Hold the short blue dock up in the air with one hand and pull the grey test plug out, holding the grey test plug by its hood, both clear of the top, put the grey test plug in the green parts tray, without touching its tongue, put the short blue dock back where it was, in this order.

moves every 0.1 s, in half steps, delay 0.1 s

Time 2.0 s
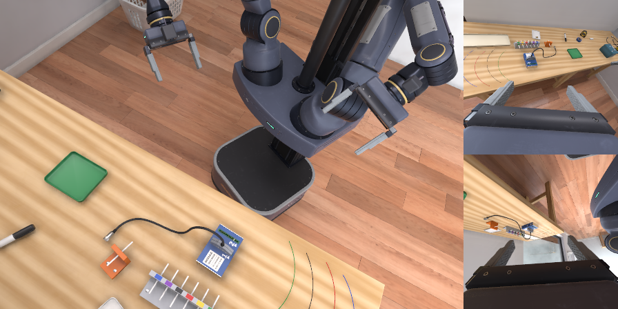C559 R477654403539564434586499551110e507582487 L574635346431564466442479579110e626595444

hold
R502500501 L497514491499502502500
L487536475500506506500
L474556458501510509500
L464566448501510509500
L455572445500508506500
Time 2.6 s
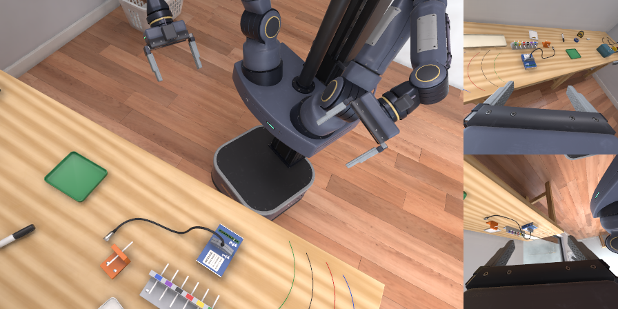C559 R477654403539564434586499551110e507582487 L570643340427561470447477581110e630592435

L448570447501506504500
L443568450501504503500
L436566450504502501500
L431562453
L429558454503496497500
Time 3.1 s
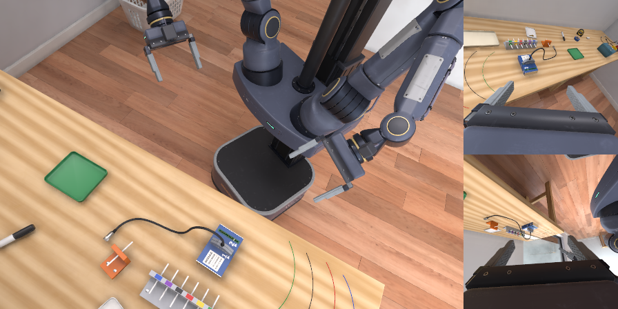C559 R477655402539564434586499551110e507582487 L555661327423559475452473583110e633582401

L426558457504494493500
L423556458503492490500
L422554460502488488500
L422552462502484486500
L423552465503480484500
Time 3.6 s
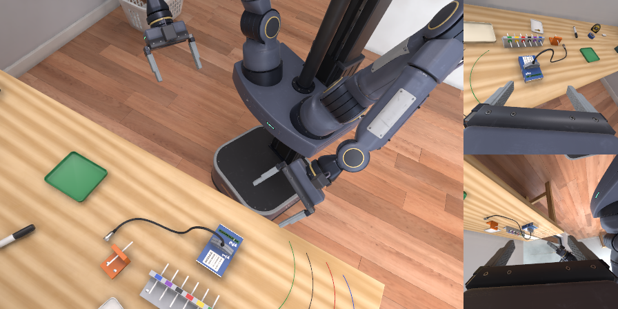C559 R477655402539564434586499551110e507582487 L536676315430566472444475579110e616580372

L426550468502476480500
L440544472499474477500
L452538478498472474500
L468530483497472476500
L478526489497476478500
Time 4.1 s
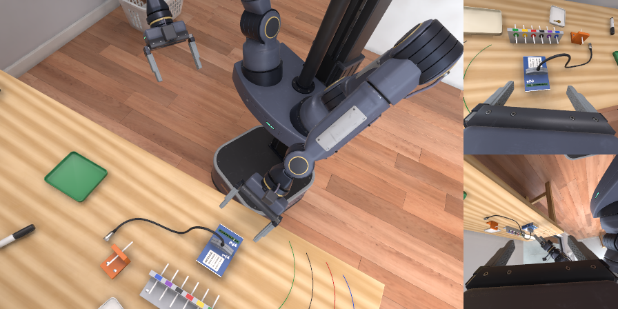C559 R477655402539564434586499551110e507582487 L520689308452578460425487564110e596584358

L489520494496478480500
L497516497497482484500
L500508500497488489500
hold
hold
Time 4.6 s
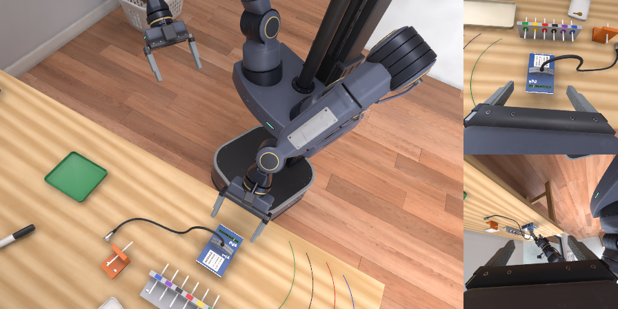C559 R477655403539564434586499551110e507582487 L518694307471583452415500552110e584587355

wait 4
L504498501
hold
hold
hold
L493520489500500500492
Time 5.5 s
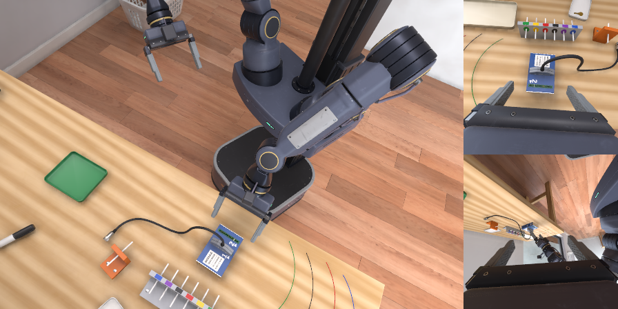C559 R477655403540564434586499551110e507582487 L518694307471583452415500552110e584587355

L488544479
R500498500 L485560476
L486560479502500501500e443532482
L489552482
L494540487500500500500
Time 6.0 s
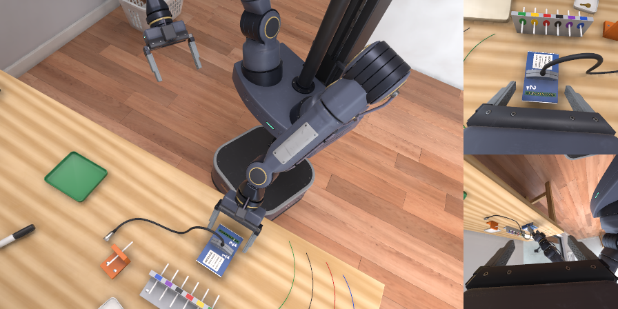C559 R477654402539564434586499551110e507582487 L515706301471583453415500552102e574593351

L496530492
L497520495500500500460
L499510497500500500460
L500504500500500500460
L503500499500500500460
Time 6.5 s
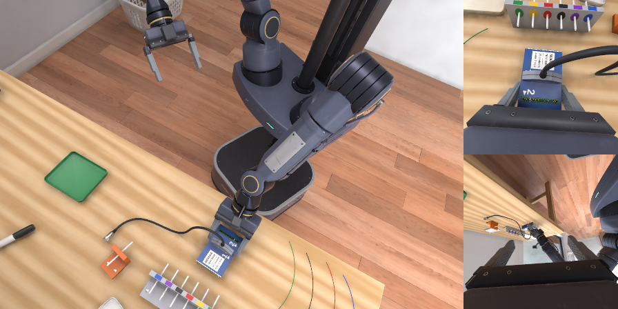C559 R477654402539564434586499551110e508582487 L513712300471584453415500552078e568597348

L501500498500500500490
L500500500500500500490
L502500501500500500490
hold
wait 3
R495488482502496501480 L492470499499502502500
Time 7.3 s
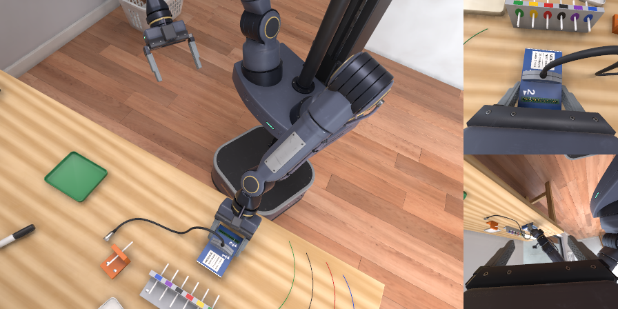C559 R477654402540564434586499551110e507582487 L513712299471584453415500552078e568597348

R488474460502492501500 L482438498499504502500
R483460442502490501500 L468408502499508504500
R482454433501490503500 L463400511499514504500
R480450426500488506500 L451396520498522506500
R480450424497488510500 L446402525496526505500
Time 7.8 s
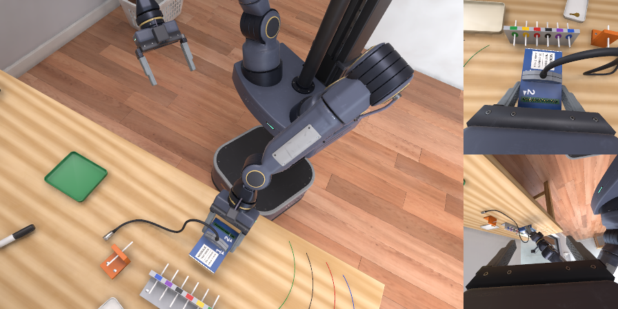C559 R474649394543565437583498555104e502584480 L509699300468583454417499555078e577592350

R483448423496488511500 L441406532494532504500
R484450426494488513500 L442412536494536504500
R487454431494488513500 L444422537494538504500
R489460437494490513500 L449432534492538504500
R493466443494492511500 L453440535491538503500
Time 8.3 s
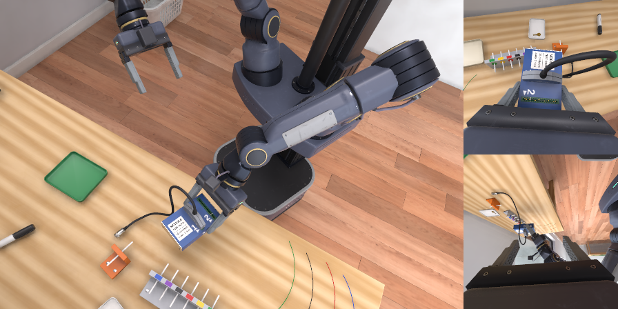C559 R469635372544568441576508565090e496588465 L493674308453580463436498577078e587590350

R495470450493492510500 L458446533491538503500
R494474454493494510500 L462450532492538506500
R495478456494494511500 L467456531492538504500
R498480460495494509500 L469458530491538503500
R500482462495494509500 L470460528489538503500
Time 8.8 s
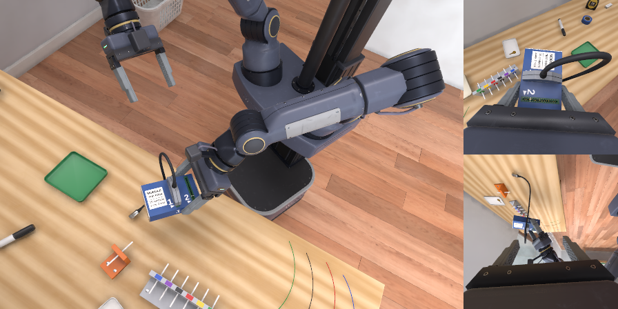C559 R467628359541569441570518569090e493593454 L482661315441577475466504594078e590591347

R500486466495494509500 L475464526490536505500
R502490469496494507500 L479466525490536505500
R502492469494494506500 L482470524490536505500
R503494472496496507500 L483472522488536505500
R504496474496496507500 L486474523488536505500
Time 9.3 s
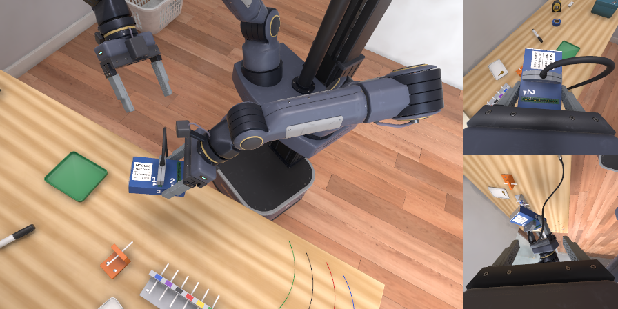C559 R467625350540569440564525572090e492597445 L476653322433574489498512599078e591595342

R505498477496496505500 L489474522489536503500e499532464
R504500480496496505500 L492476518489536503500
R504502480496496505500 L493480515488536505500
R506504481496496505500 L497480516490536505500e496538467
R507506483 L500480515490536505500e495544465
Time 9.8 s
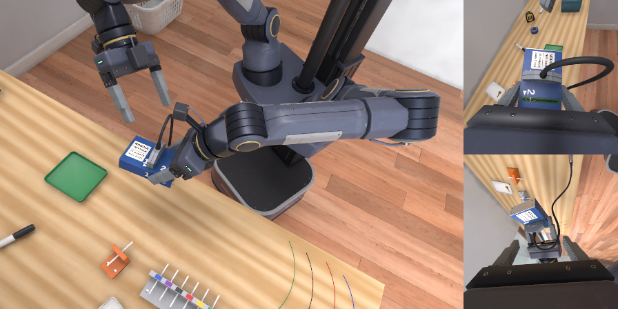C559 R468625343539570440560530574090e492600440 L473648326431572503526522594078e591602334

R507506485499498504500 L500484513488534505500e493538470
R506506489499498504500 L501486511490530505500
R506508494499498504500 L503488509491526503500
R506506496 L504490508493520502500
R504502499
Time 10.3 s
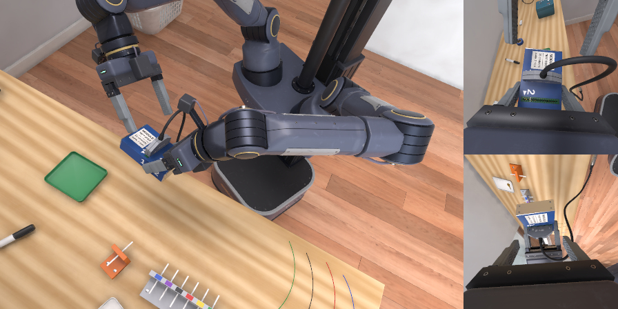C559 R469627339538570439557534575090e492602437 L473644328431571517553533578078e591610328

L501494504499504502500
L501498503
hold
hold
hold
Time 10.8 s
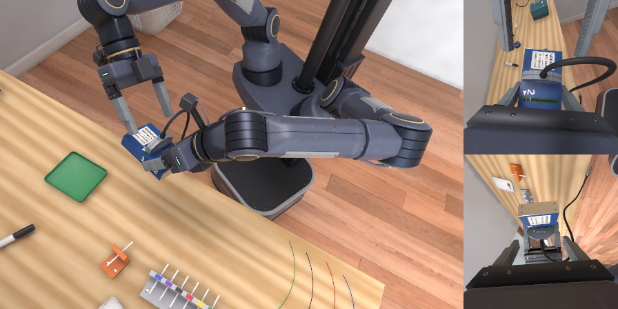C559 R470628338538570439557534575090e493602437 L473644329432570519557534575078e590611327

R503498505 L501496504
L500496506
R503496505
hold
hold
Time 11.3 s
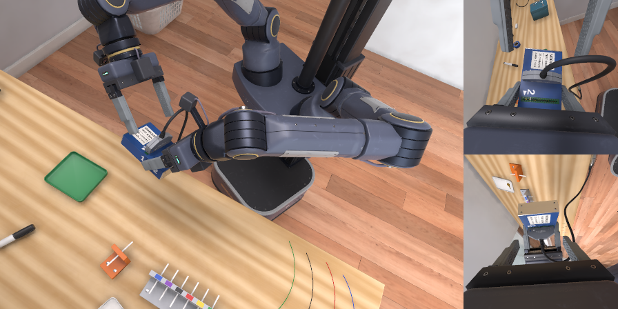C559 R470628339538570439557534575090e493602437 L472644329432570519557534575078e590611327

hold
hold
hold
hold
hold
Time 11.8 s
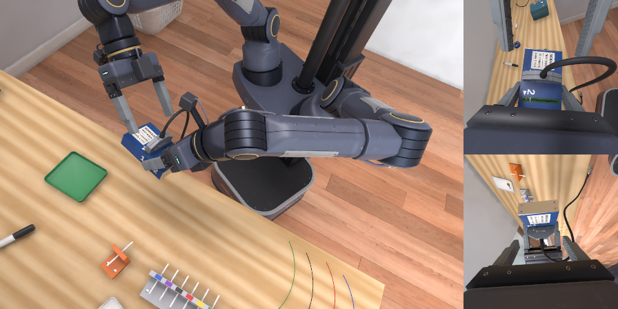C559 R470627339538570439557534575090e493602437 L472644329432570519557534575078e590611327

hold
hold
hold
hold
hold
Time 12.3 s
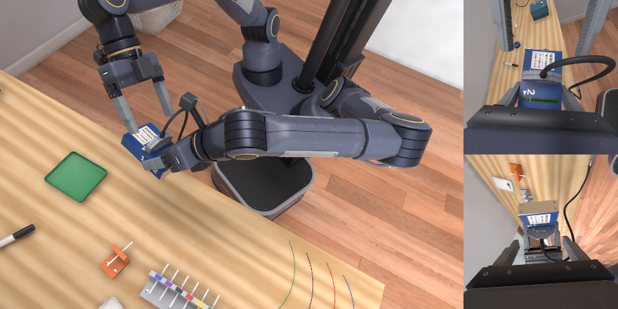C559 R470627339538570439557534575090e493602437 L472644329432570519557534575078e590611327

hold
hold
hold
hold
hold
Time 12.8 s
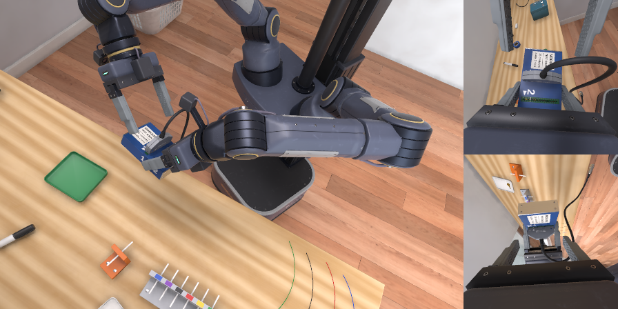C559 R470627339538570439557534575090e493602437 L472644329432570519557534575078e590611327

hold
hold
hold
hold
hold
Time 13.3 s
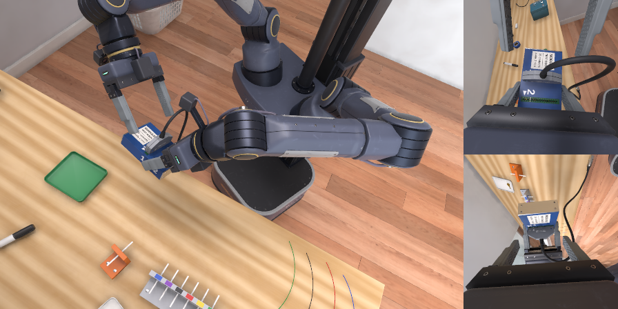C559 R470627339538570439557534575090e493602437 L472644329432570519557534575078e590611327

hold
hold
hold
hold
hold
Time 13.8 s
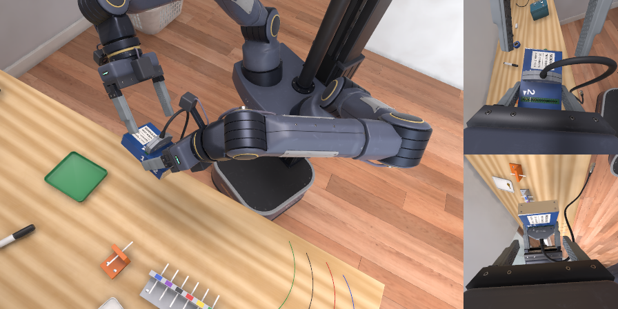C559 R470627339538570439557534575090e493602437 L472644329432570519557534575078e590611327

hold
hold
hold
hold
hold
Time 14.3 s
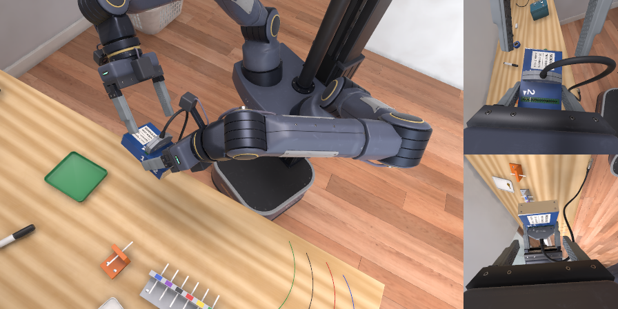C559 R470627339538570439557534575090e493602437 L472644329432570519557534575078e590611327

hold
hold
hold
hold
hold
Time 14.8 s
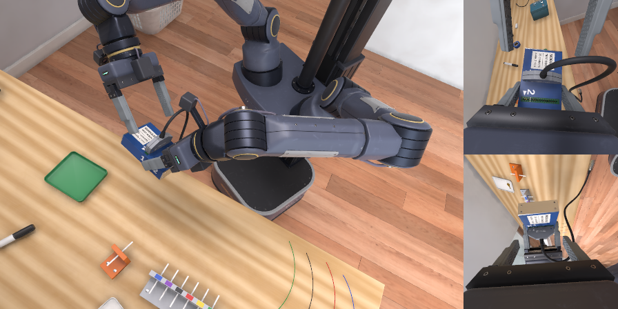C559 R470627339538570439557534575090e493602437 L472644329432570519557534575078e590611327

hold
hold
hold
R506510496500500500496
R511522487
R514530482
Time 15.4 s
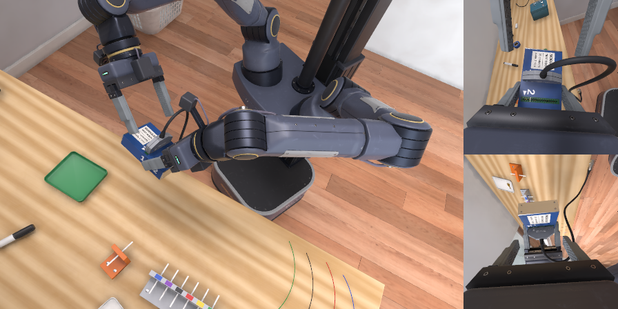C559 R470628338538570439557534575090e493602437 L472644329432570519557534575078e590611327

R512528483
R508522488
R507518490
R506514494
R504510495499500502460
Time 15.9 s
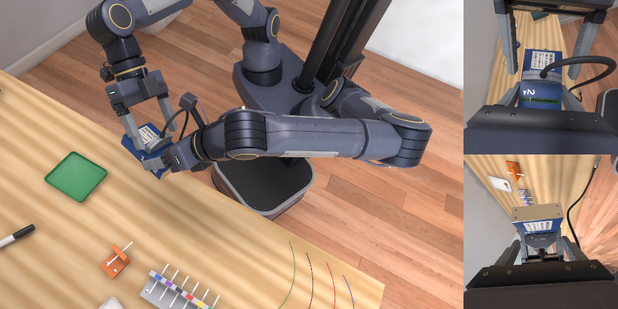C559 R473635334538570440557534575086e493603435 L472644329432570519557534575078e590611327

R503504499
hold
R501500503
hold
hold
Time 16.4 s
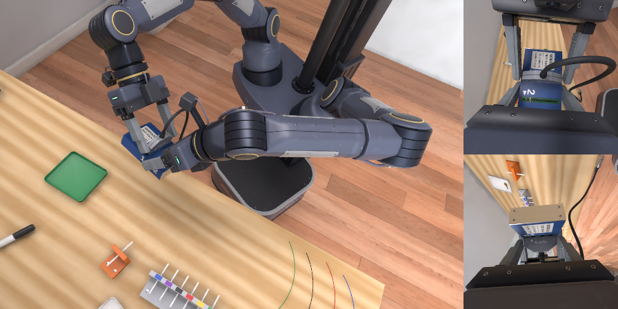C559 R473636332537570439557534575073e493603434 L472644329432570519557534575078e590611327

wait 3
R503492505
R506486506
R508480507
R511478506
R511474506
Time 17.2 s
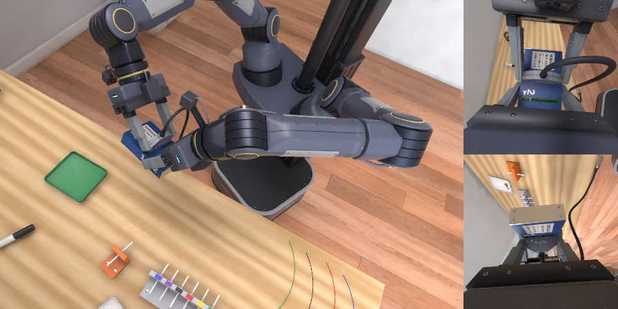C559 R473636333537571440557534575065e494603434 L473643329431570520557534575078e590611327

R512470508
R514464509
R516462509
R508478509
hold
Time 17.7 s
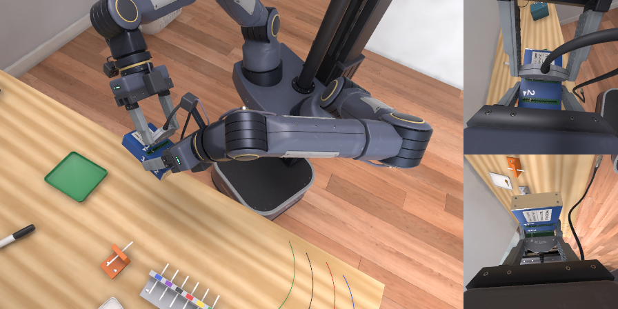C559 R475630334537570439557534575065e495601435 L473644329432570520557534575078e590611327

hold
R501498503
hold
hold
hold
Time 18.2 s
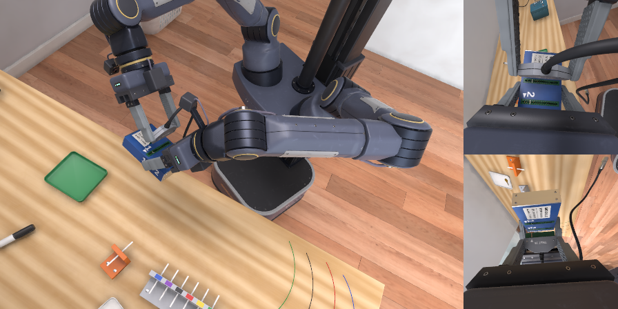C559 R476629334537570439557534575065e495601435 L472644329432570520557534575078e590611327

hold
hold
hold
hold
hold
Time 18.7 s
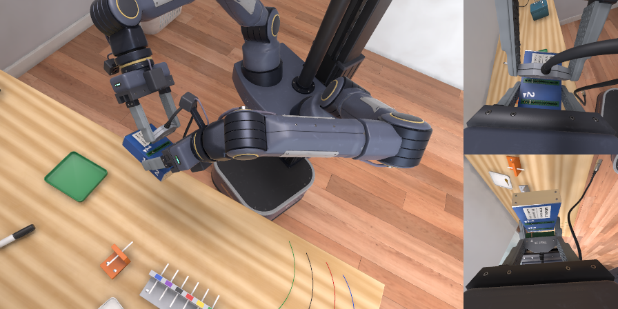C559 R476629334537570439557534575065e495601435 L472644329432570520557534575078e590611327

hold
hold
hold
hold
hold
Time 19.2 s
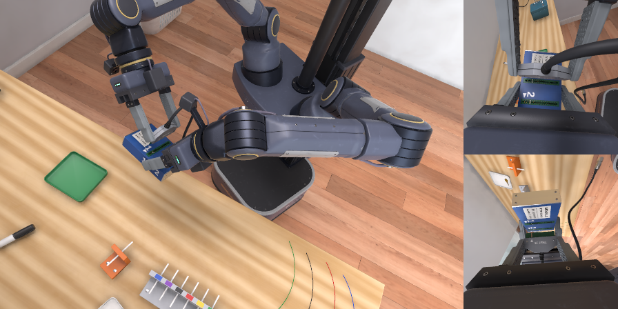C559 R476629334537570439557534575065e495601435 L472644329432570520557534575078e590611327

hold
hold
R501498504
R492496512499494508500
R481492521500488519500 L502498501500498500500
R471486526499486529500 L504506493500490500500
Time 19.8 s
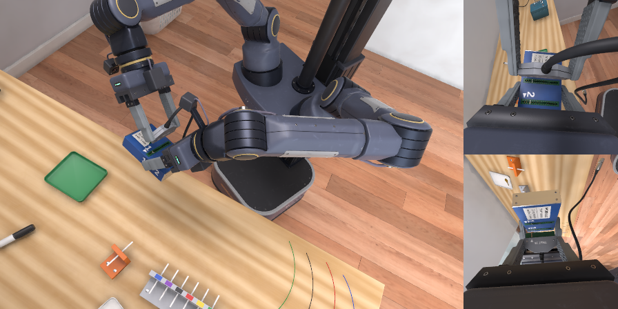C559 R475629334537571440555535576065e495601435 L472644329432570520557534575078e590611327

R466482529498486533500 L506516483503480499500
R463478530497488537500 L507522477503474497500
R463478530497488537500 L509522478503472497500
R463476530497488537500 L509520480503474497500
R461476529497488537500 L511518480503474497500
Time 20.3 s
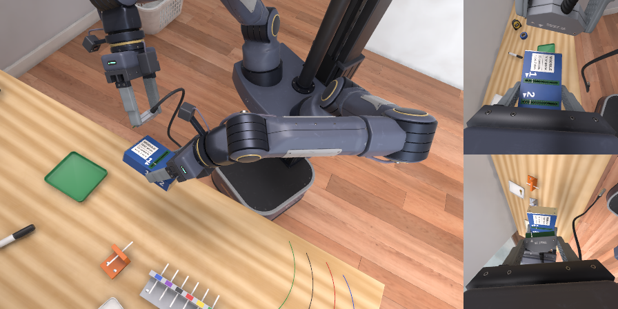C559 R466625341522578442533550580065e497598438 L474649324431572509544531584078e592608329

R462476528497488537500 L510520482503476497500
R462476528498488537500 L511520480501474498500
R462476528498486537500 L512520481503476499500
R460478527499486535500 L512518483503476499500
R457480528499484535500 L514520483503476497500
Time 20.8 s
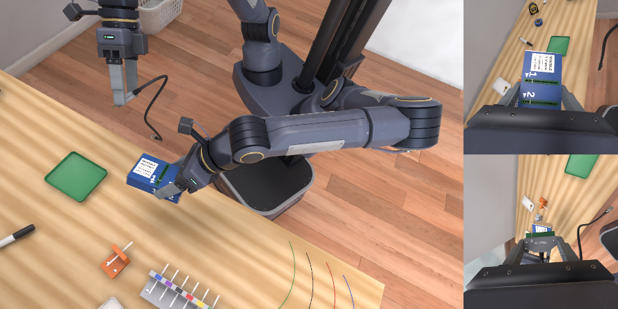C559 R456619347503581441506559581065e499594443 L476654319432573496525528593078e593604333

R457484528500484534500 L514520483503476499500
R458484526502484534500 L514520483504476499500
R459486524504482533500 L516522484504476499500
R457488524504480533500 L518524483504474499500
R457494524504480533500 L518522483503474499500
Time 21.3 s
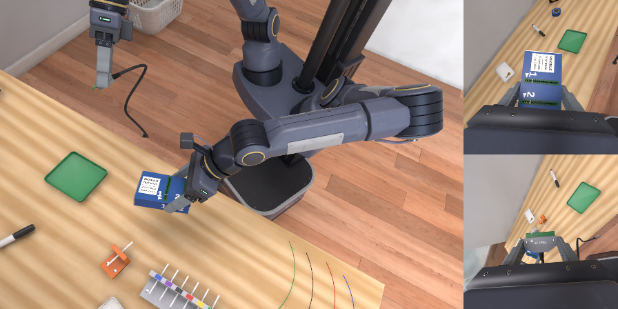C559 R444615353487579440475556579065e499592447 L479661314436575484504524597078e593600336

R455498523507480532500 L520522483505474497500
R456502519509480530500 L520524483504474499500
R453510514511478531500 L524528483504472499500
R451518514512476529500 L526528483504470499500
R448528511514476528500 L528528484506468500500
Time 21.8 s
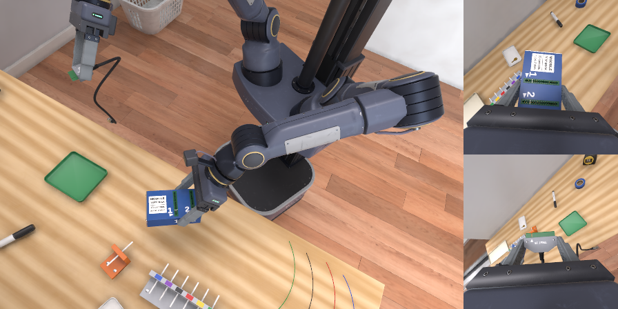C559 R432616357476578442447540575065e496593448 L484668309442577472481521596078e591597340

R445538508517478526500 L531534481508466501500
R446552499517478524500 L535536482508466501500
R443568494518478523500 L540538481508464501500
R447584489515482518500 L540536486508464502500
R452594487514484515500 L542536486508466502500
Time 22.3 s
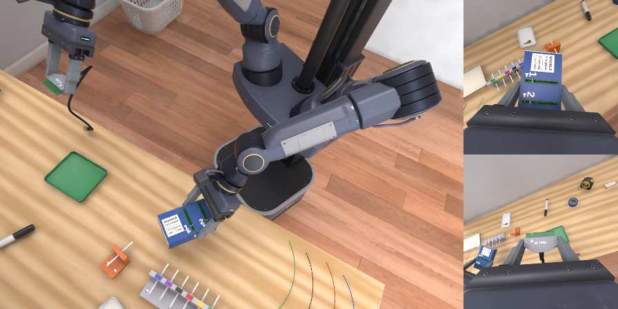C559 R418627357470580447426515565065e489602442 L493677304452579462453514587078e588594344

R459600483511488510500 L539534489508468502500
R466604483510492507500 L537530491508470502500
R474604483507494504500 L533528494506474502500
R477606486505496504500 L533524494506478502500
R483606486503498503500 L531522495505480504500
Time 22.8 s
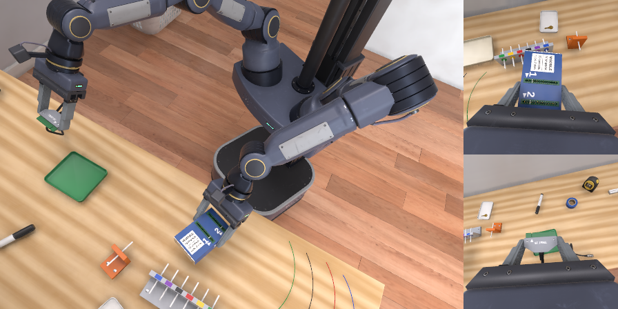C559 R407653353469582453419502558065e482614435 L502687301462581455431507572078e586593345

R487610489 L531522495505480504500
R490606491501498503500 L528520498503482503500
R491606495 L525518500504484501500
R495604496 L523514499504486501500
R499592497 L521512499503488503500
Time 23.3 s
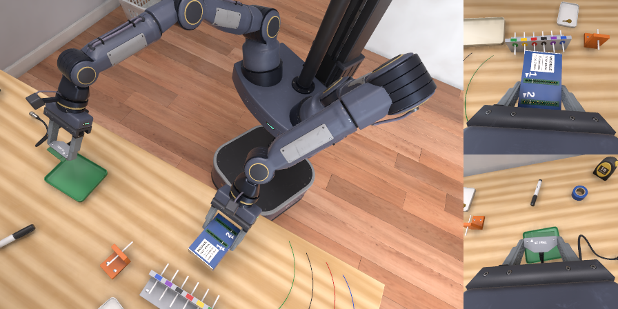C559 R404682349468583454418500557065e478624432 L509693299468582453420503560078e585593346

R500578500 L519510500503490503500
R499560502 L515506500502492501500
R501534503 L508502502
hold
L501498503499500502500
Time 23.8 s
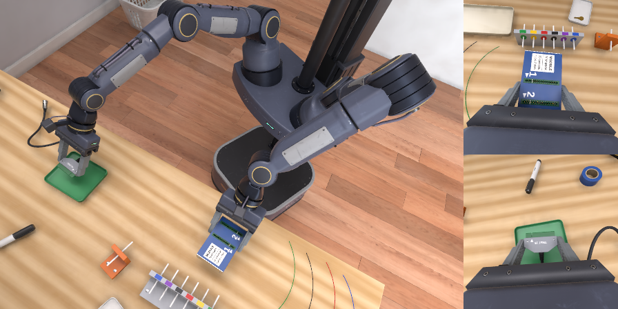C559 R403700349468583454418500557065e475631430 L513696299471583453415500553078e585593346

hold
hold
hold
hold
hold
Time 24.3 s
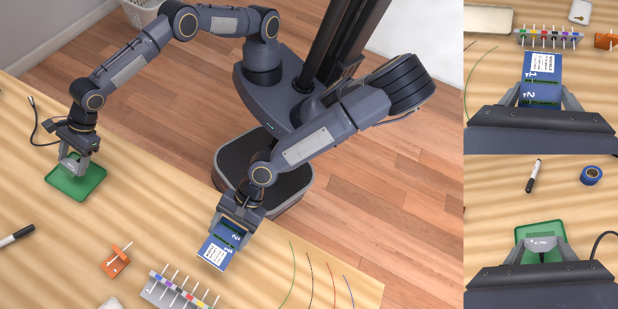C559 R403700349468583454418500557065e475631431 L513696299470583453415500553078e585593346

hold
hold
hold
hold
R500514500
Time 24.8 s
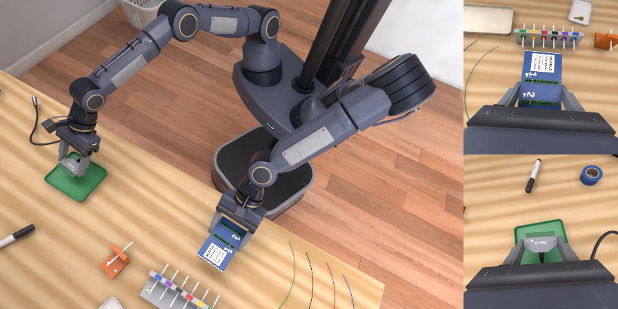C559 R403700349468583454418500557065e475631431 L513696299470583453415500553078e585593345

R500528500
R500538500
R498534499500500500500
R500530500
R501522503
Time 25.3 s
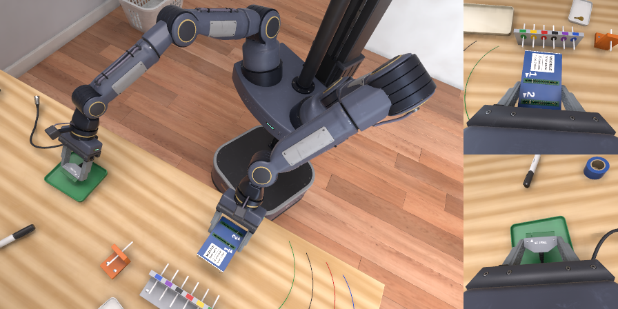C559 R403707348468583454418500557065e474636429 L513696299470583453415500553078e585593346

R503516503
R501510503500500500517
R501504503
R501500503
hold
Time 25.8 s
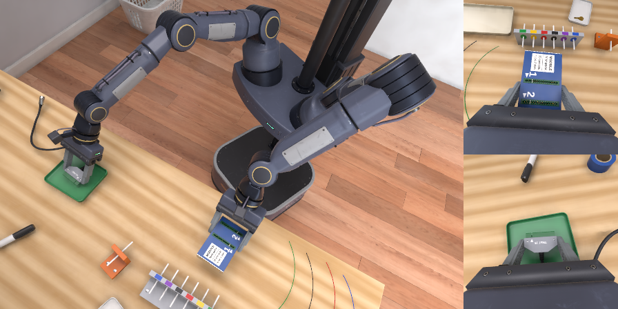C559 R403711348468583454418500557065e474638429 L513696299470583453415500553078e585593346

hold
hold
hold
hold
R506480508 L501518503e480506498
